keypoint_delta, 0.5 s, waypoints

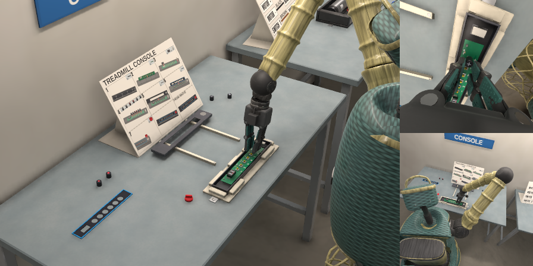R 184 1110 1521, -11 98 -17, 84 0 -54, 16. Base. Camera 1171, 0 57 82, 100 0 0

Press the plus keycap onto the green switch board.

R500507500514500492487500509 B500500500
